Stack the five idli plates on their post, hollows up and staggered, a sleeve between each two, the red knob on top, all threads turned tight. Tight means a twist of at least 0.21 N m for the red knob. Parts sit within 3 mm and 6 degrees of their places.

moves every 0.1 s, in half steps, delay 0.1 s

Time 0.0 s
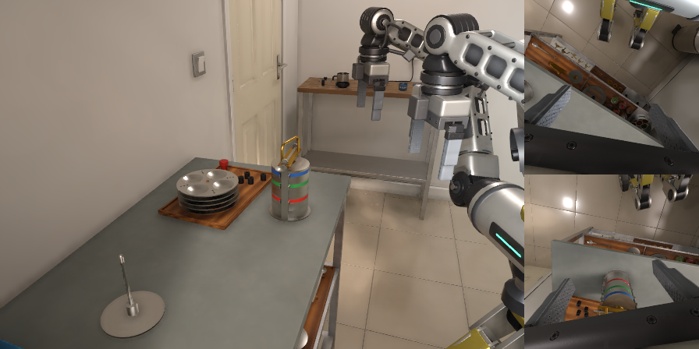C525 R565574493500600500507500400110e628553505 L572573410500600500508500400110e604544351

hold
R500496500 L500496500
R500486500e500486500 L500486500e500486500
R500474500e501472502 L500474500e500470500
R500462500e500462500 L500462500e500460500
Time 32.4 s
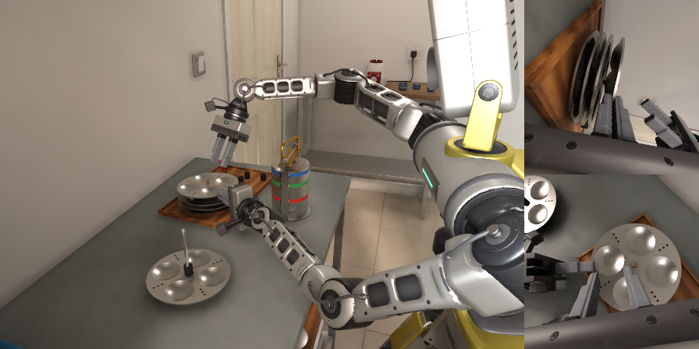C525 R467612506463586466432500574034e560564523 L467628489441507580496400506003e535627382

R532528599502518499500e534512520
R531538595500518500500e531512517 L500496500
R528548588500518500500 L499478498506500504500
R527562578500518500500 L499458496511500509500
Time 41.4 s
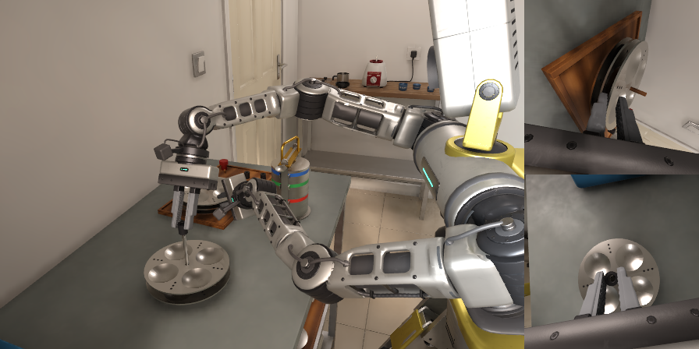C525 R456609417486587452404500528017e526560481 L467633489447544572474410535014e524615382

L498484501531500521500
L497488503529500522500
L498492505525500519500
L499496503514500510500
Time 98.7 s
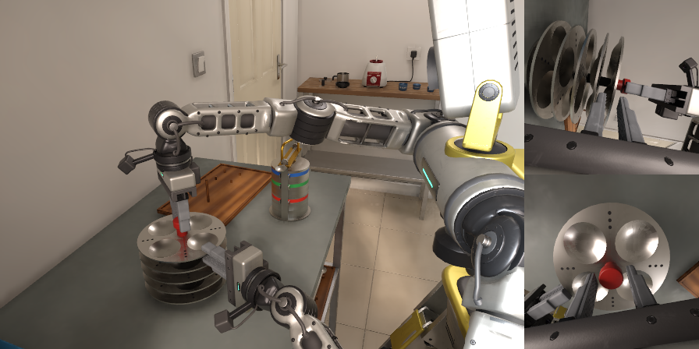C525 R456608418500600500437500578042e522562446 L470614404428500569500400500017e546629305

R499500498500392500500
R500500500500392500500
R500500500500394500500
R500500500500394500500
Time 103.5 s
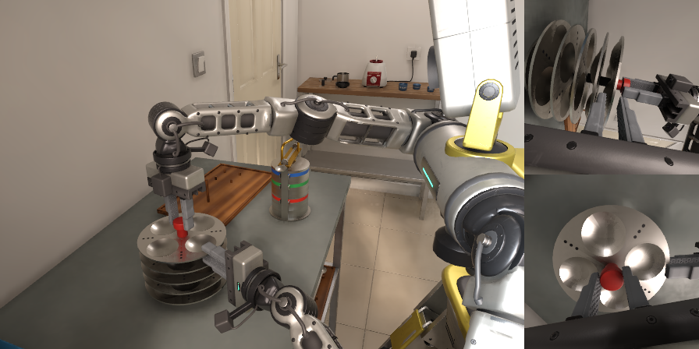C525 R456608418500600500571500430031e523562445 L470614404428500569500400500017e546629305

hold
R501500502500504500500
hold
hold
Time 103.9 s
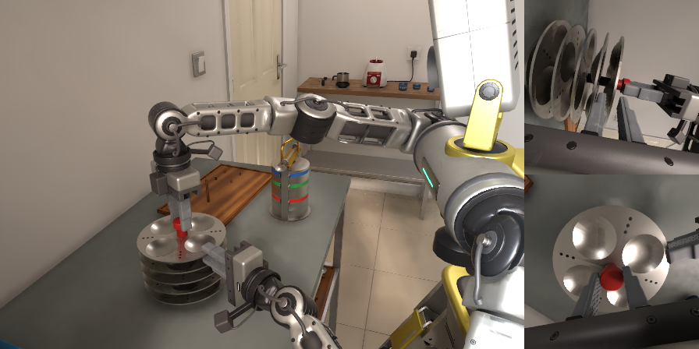C525 R456608418500600500564500423031e523562445 L470614404428500569500400500017e546629305

R501500502500498500511
hold
R500500500
hold
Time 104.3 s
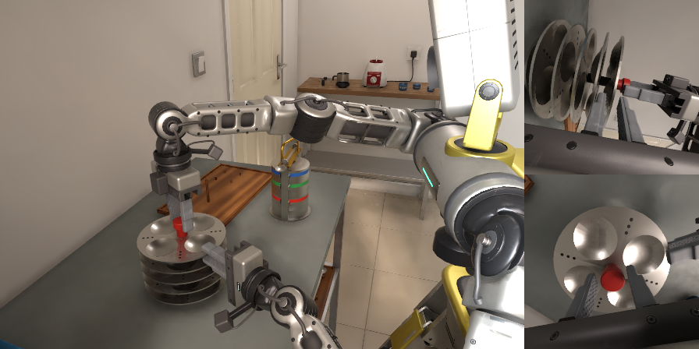C525 R456608419500600500564500424042e523562445 L470614404428500569500400500017e546629305

R499500498500492500500
R500500500500454500500
R502502499500414500500
R500502500500396500500
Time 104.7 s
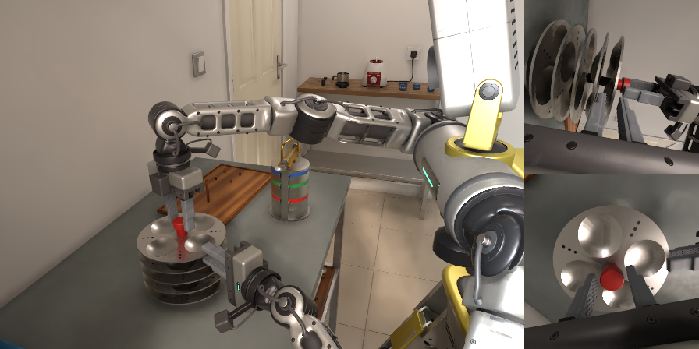C525 R456608418500600500586500450042e523562445 L470614404428500569500400500017e546629305

R500500500501394502500
R500500500501394502500
R501498502500392500500
R500500500500392500500
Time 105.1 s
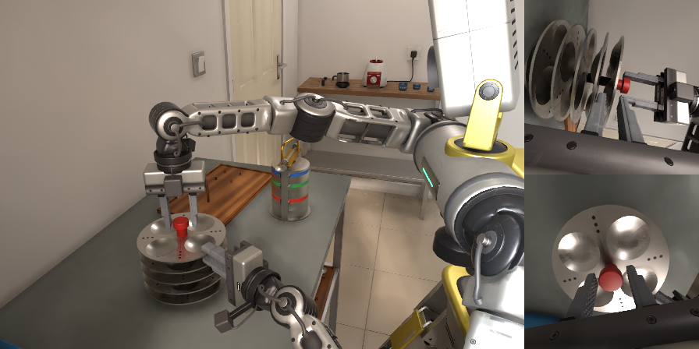C525 R456608419500600500596500529042e522562446 L470614404428500569500400500017e546629305

R499500498500392500500
R500500500500392500500
R500500500500394500500
R498500501500394500500
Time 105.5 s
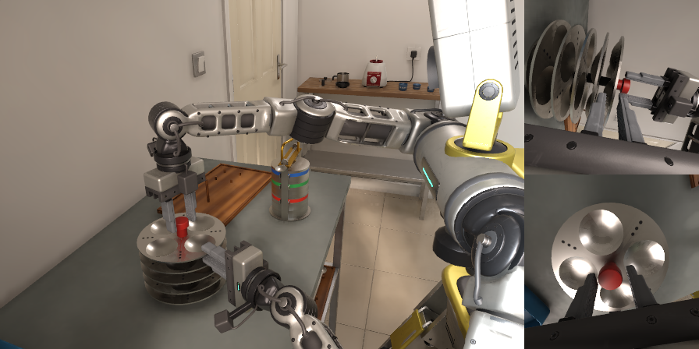C525 R456608418500600500544500590042e522562446 L470614404428500569500400500017e546629305

R500500500500392500500
R500502500501392502500
R498500501501392502500
R500498500500392500500
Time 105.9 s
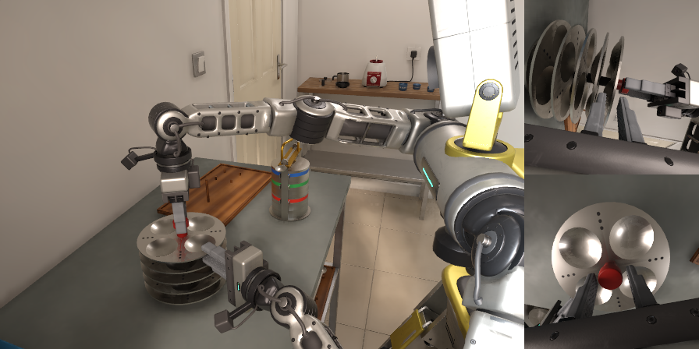C525 R456608419500600500464500593042e522562446 L470614404428500569500400500017e546629305

R501500497500392500500
R500500500500394500500
R499500503500394500500
R500500500500392500500
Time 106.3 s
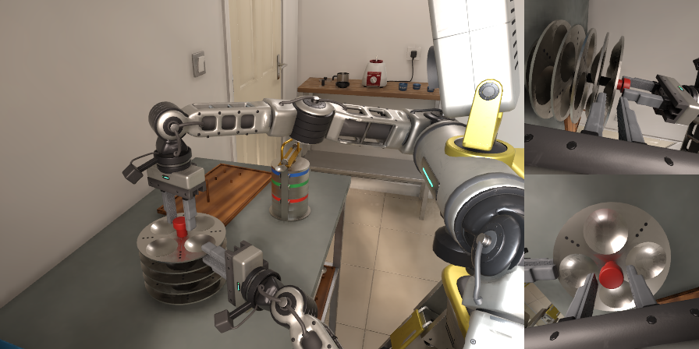C525 R456608418500600500407500537042e522563446 L470614404428500569500400500017e546629305

R500500500500392500500
R500500500500392500500
R500500500500392500500
R500500500500394500500
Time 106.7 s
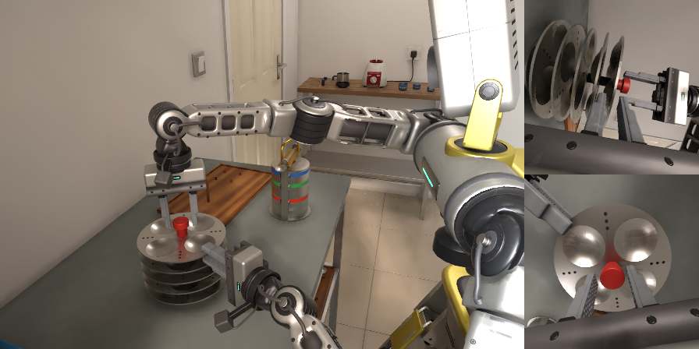C525 R456608418500600500410500456042e522563446 L470614404428500569500400500017e546629305

R500500500500394500500
R500500500500392500500
R500500500500392500500
R500500500500392500500
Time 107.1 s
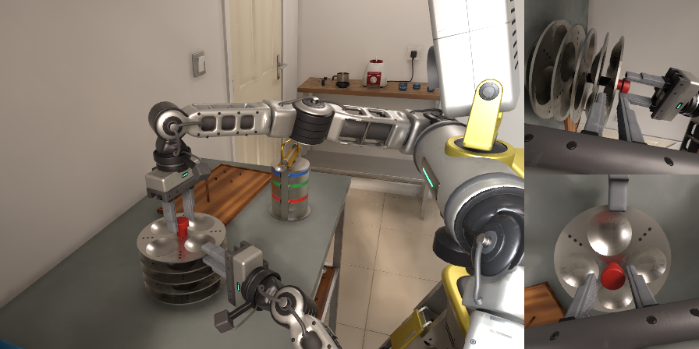C525 R456608418500600500471500404042e522563446 L470614404428500569500400500017e546629305

R500500500500400500500
R500500500500438500500
hold
hold
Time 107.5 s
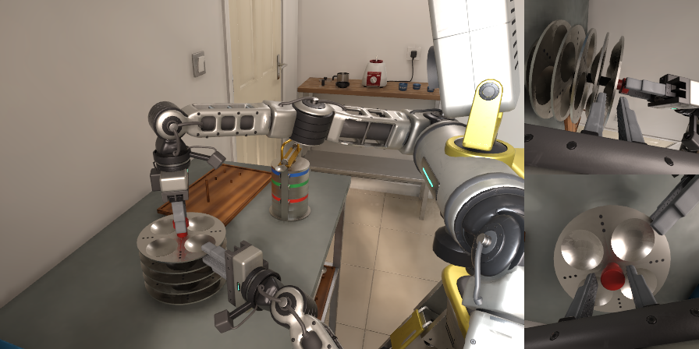C525 R456608418500600500518500402042e522563445 L470614404428500569500400500017e546629305

R500502500500500500460
R500500500500500500460
R501500502503500501469
hold
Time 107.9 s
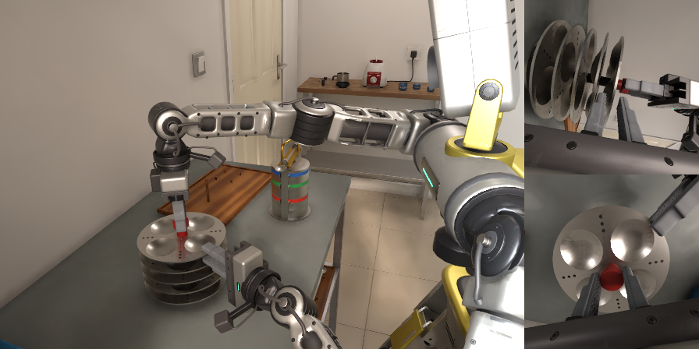C525 R456608418500600500519500402031e522563446 L470614404428500569500400500017e546629305

R501500502500508500500
R501500502500546500500
R501500502500586500500
R501500502500604500500
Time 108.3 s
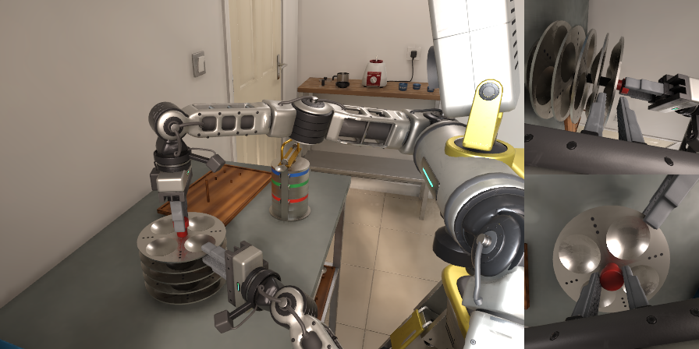C525 R456608418500600500485500401031e522563447 L470614404428500569500400500017e546629305

R500500500499610498500
R500500500499610498500
R500500500500608500500
R501500502500606500500
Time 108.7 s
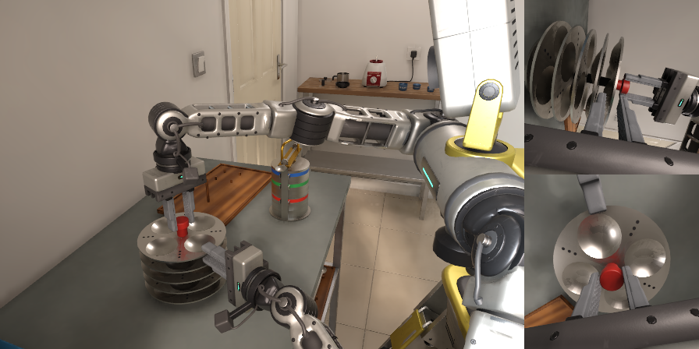C525 R456608418500600500417500444031e522563446 L470614404428500569500400500017e546629305

R501500502500608500500
R501500502500608500500e501490496
R500500500500608500500
R502500499500608500500
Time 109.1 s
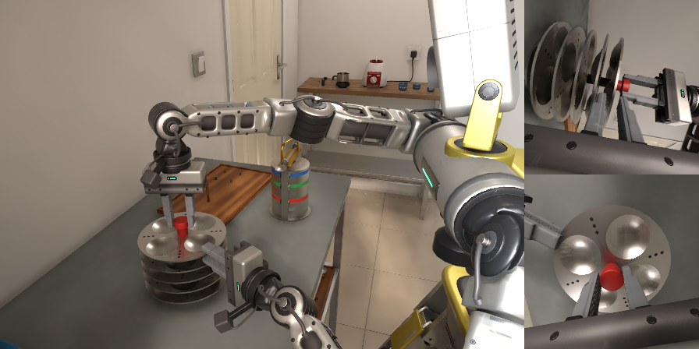C525 R456608418500600500403500523031e523562446 L470614404428500569500400500017e546629305

R502500499500606500500
R502500499500606500500
R502500499500608500500
R501500497500608500500
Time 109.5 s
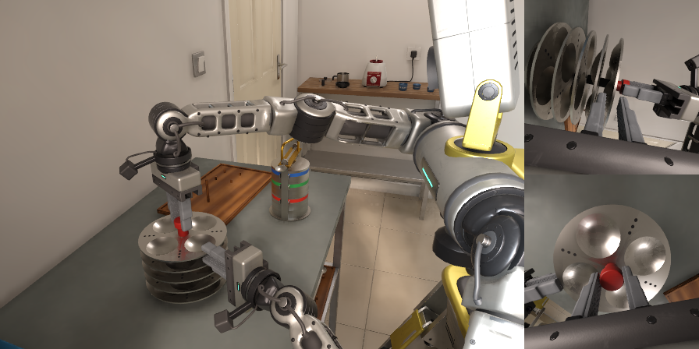C525 R456608419500600500451500587031e523562446 L470614404428500569500400500017e546629305

R501500497500606500500
R501500497500606500500
R499500498500608500500
R499500498500608500500
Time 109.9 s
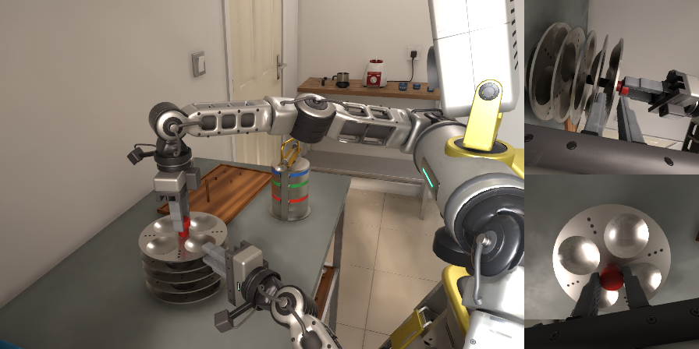C525 R456608419500600500530499595031e523562445 L470614404428500569500400500017e546629305

R499500498500608500500
R499500498500608500500
R499500498500606500500
R500500500500606500500
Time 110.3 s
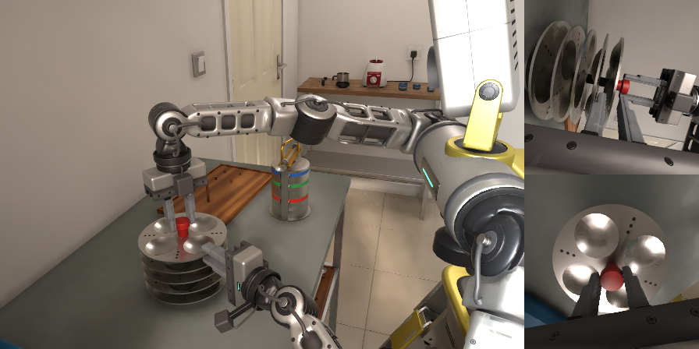C525 R456608418500600500590499543031e523562444 L470614404428500569500400500017e546629305

R500500500500608500500
R500500500500608500500
R500500500500608500500
R498500501500608500500
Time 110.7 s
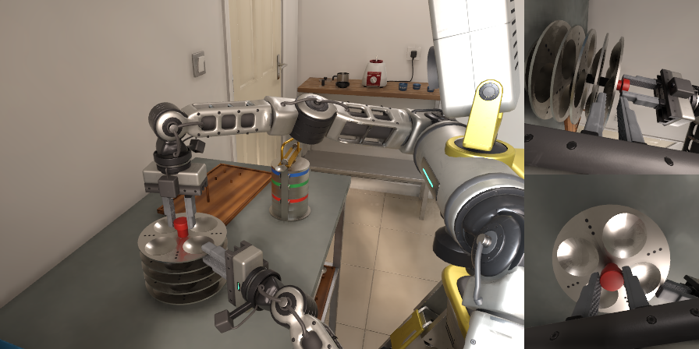C525 R457609418500600500593500463031e523562445 L470614404428500569500400500017e546629305

R498500501500600500500
R500500500500562500500
hold
R498500501500504500500
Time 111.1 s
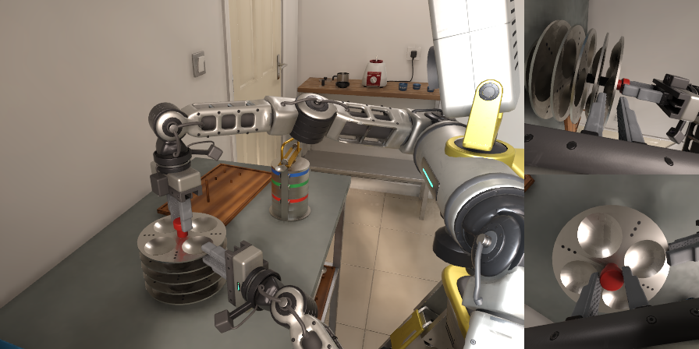C525 R456609418500600500565500424031e523561445 L470614404428500569500400500017e546629305

hold
hold
R501500502500500500511
hold
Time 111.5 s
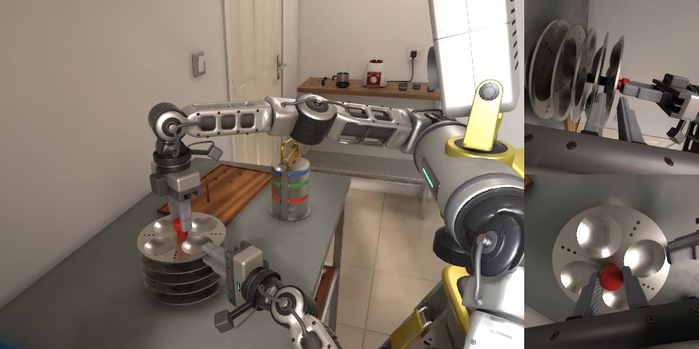C525 R456609418500600500565500424035e523562445 L470614404428500569500400500017e546629305

hold
hold
R499500498500492500500
R500500500500454500500
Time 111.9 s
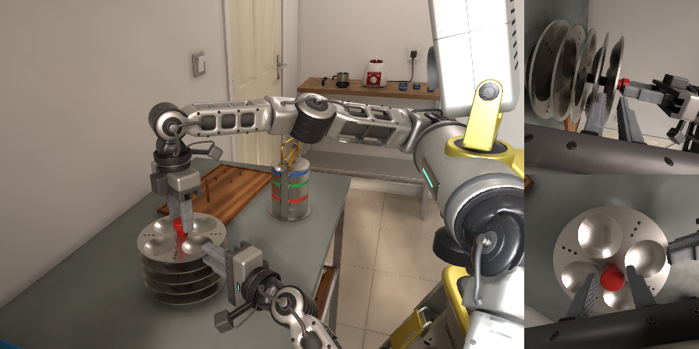C525 R456608418500600500566500425042e523562445 L470614404428500569500400500017e546629305

R500502500500414500500
R500500500500398500500
R500500500500396500500
R500500500500396500500
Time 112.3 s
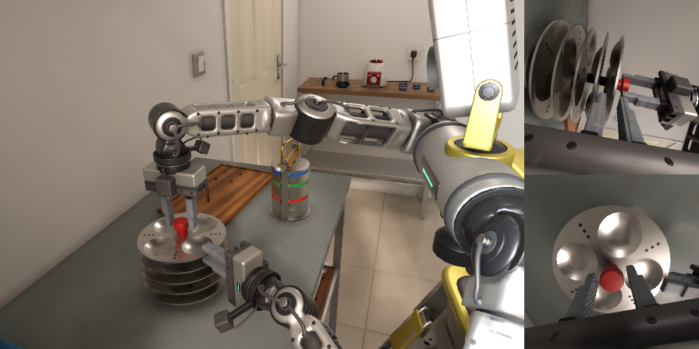C525 R456609418500600500599500488042e523562445 L470614404428500569500400500017e546629305

R500500500500396500500
R500500500500396500500
R500500500500396500500
R500500500500394500500
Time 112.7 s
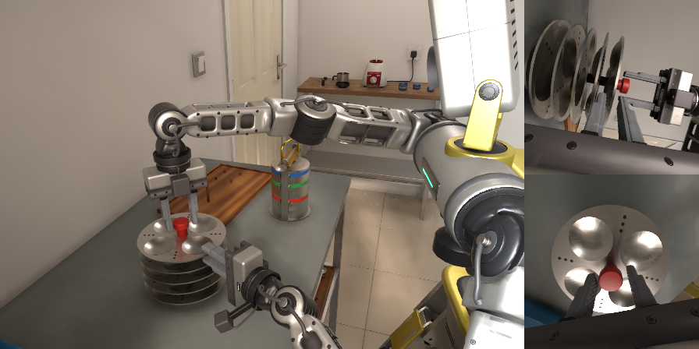C525 R456609419501600500578499562042e523562445 L470614404428500569500400500017e546629305

R500500500500394500500
R500500500500396500500
R499500498498396501500
R500502500498396501500
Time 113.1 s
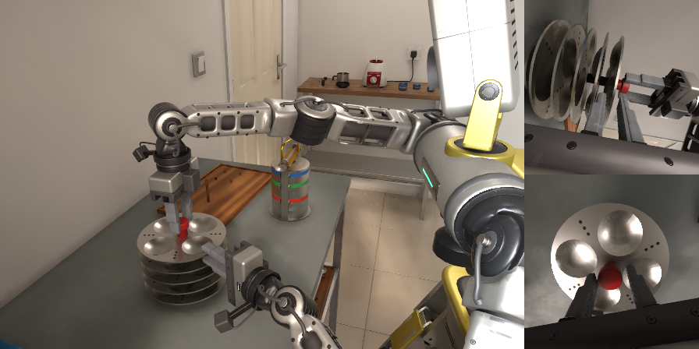C525 R456608418501600500509500600042e523562445 L470614404428500569500400500017e546629305

R500502500501396502500
R500500500501394502500
R500498500500394500500
R498500501500396500500
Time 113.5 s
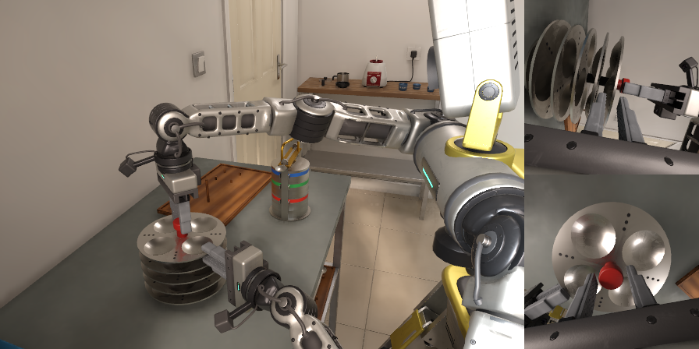C525 R456609418500600500434500575042e522562447 L470614404428500569500400500017e546629305

R500500500500396500500
R500500500500396500500
R500500500500396500500
R500500500500394500500
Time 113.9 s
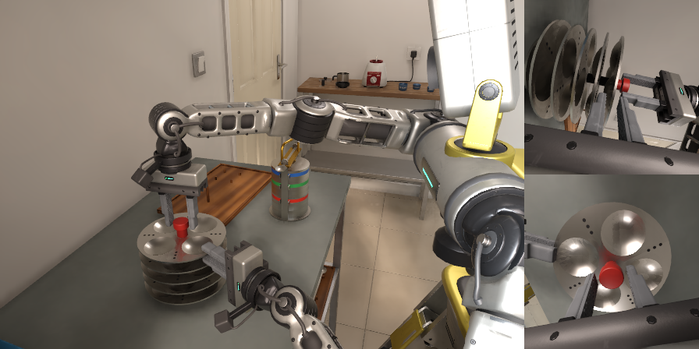C525 R456609418500600500400500506042e522563446 L470614404428500569500400500017e546629305

R500500500500394500500 L500500500500500500483
R500500500500396500500
R500500500500396500500
R500500500500396500500
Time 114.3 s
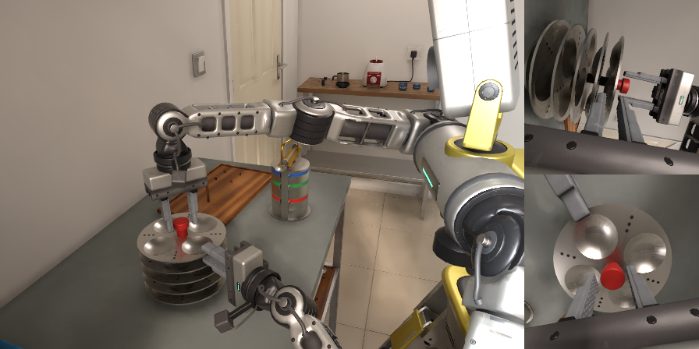C525 R456609418500600500427500432042e522563446 L470614404428500569500400500016e546629305

R500500500500396500500
R500500500500394500500
R500500500500402500500
R500500500500440500500
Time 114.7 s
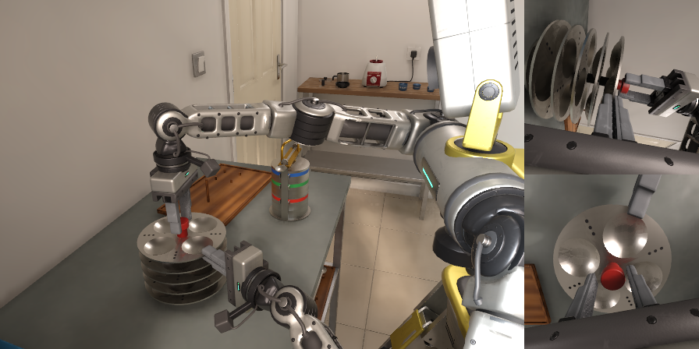C525 R456609418500600500496500400042e522563446 L470614404428500569500400500002e546629305

hold
hold
R500500500501500502460
R500500500501500502460
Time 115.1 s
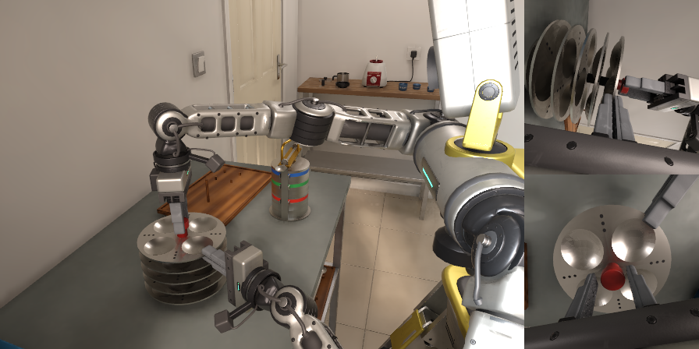C525 R456609418500600500505500400031e522563446 L470614404428500569500400500002e546629305

R501500502500500500469
hold
R501500502500508500500
R499500503500546500500
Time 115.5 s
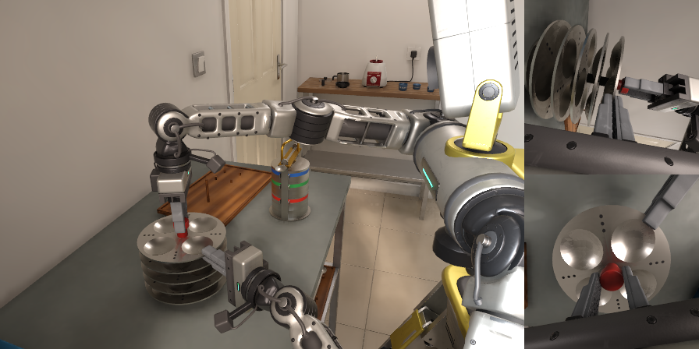C525 R456609418500600500503500400031e522563447 L470614404428500569500400500002e546629305

R499500503500586500500
R501500502500602500500
R501500502500604500500
R501500504499606498500
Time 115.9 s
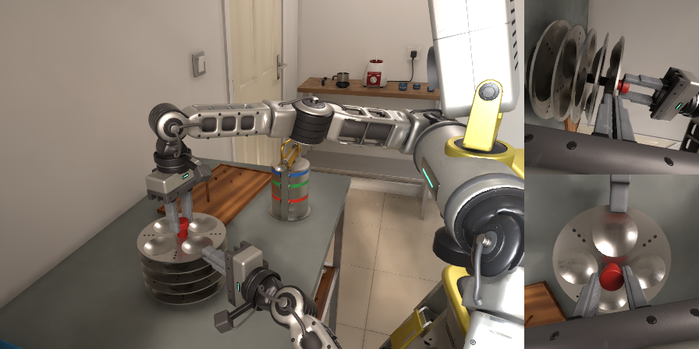C525 R456609418500600500437500422031e522563447 L470614404428500569500400500002e546629305

R501500502500606500500
R501500502500606500500
R501500502500606500500
R501500502500606500500
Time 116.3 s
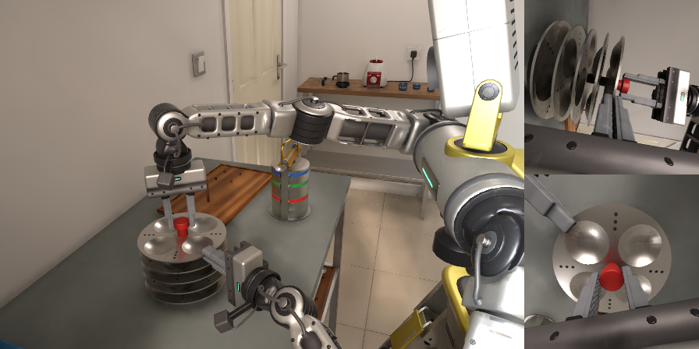C525 R456609418500600500400500491031e522563446 L470614404428500569500400500002e546629305

R501500502500606500500
R501500502500606500500
R500500500500606500500
R500500500500606500500e504494499
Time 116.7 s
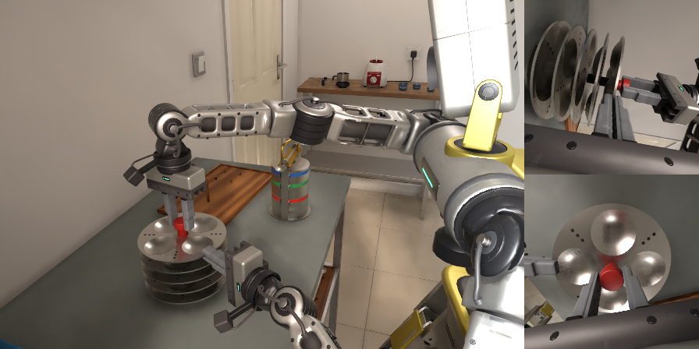C525 R456609418500600500432500573031e522563446 L470614404428500569500400500002e546628305

R502500499500606500500
R502500499500606500500 L500498500
R502500499500606500500
R502500499500606500500
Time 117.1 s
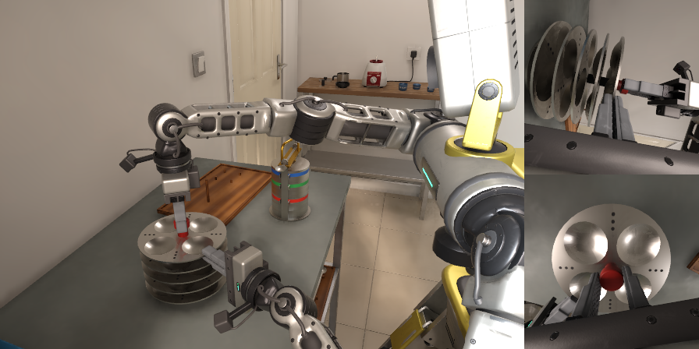C525 R456609419500600500495500600031e522562446 L470614404428500569500400500002e546628305

R502500499500606500500
R502500499500606500500
R502500499500608500500
R501500497500608500500
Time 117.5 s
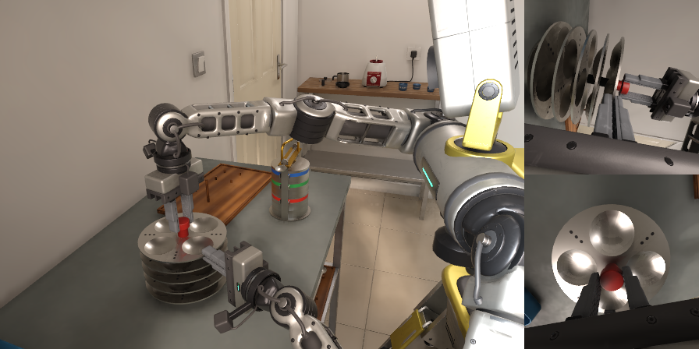C525 R456609419500600501569500573031e522562446 L470614404428500569500400500002e546628305

R499500498500606500500
R499500498498606501500
R499500498498608501500
R499500498500608500500
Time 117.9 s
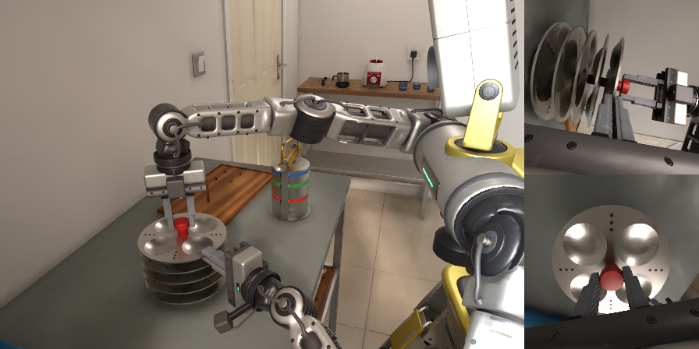C525 R456609419500600500600500501031e522562446 L470614404428500569500400500002e546628305

R499500498500606500500
R500500500500608500500
R501500502500602500500
R500500500500564500500
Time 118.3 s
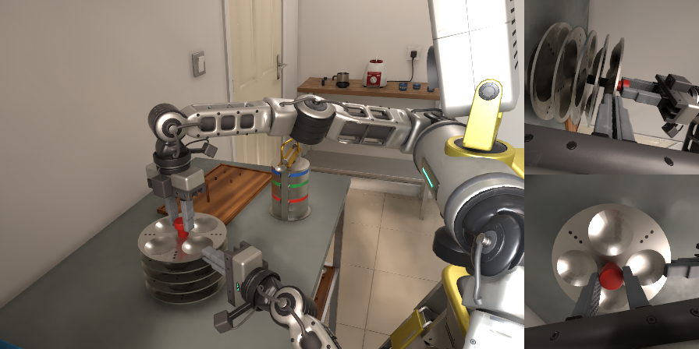C525 R456609418501600500572500431032e523562446 L470614404428500569500400500002e546628305

hold
hold
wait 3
R502500499 L500496500
L502494499
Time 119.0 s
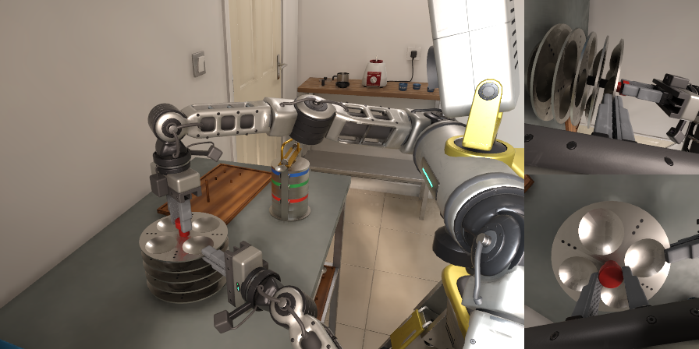C525 R456609418500600500565500424031e523562445 L470614404428500569500400500002e546628305

hold
hold
hold
R502500499501502502521 L500496500503500501515
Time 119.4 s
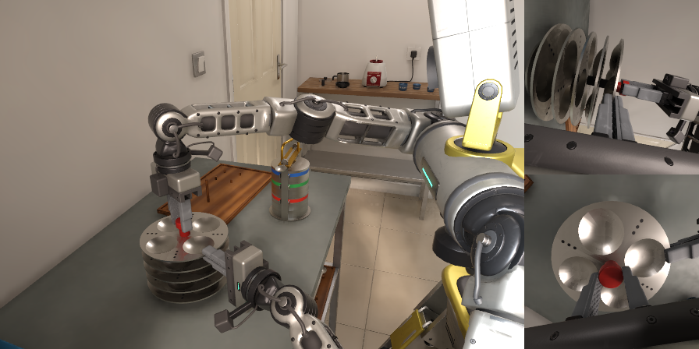C525 R456609418501600500565499424031e523562446 L470614404428501569500400501002e546628305

hold
hold
hold
R498496501 L501502497
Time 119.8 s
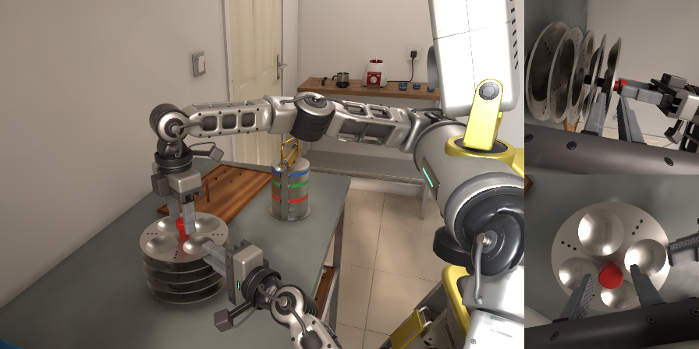C525 R457609418500600500564500424052e522561447 L470613404428499570500400499017e546628305

R500482500 L511502490
R502464499 L524502477
R507450502492494503500 L533500467
R513444502487488506500e510444566 L538500464
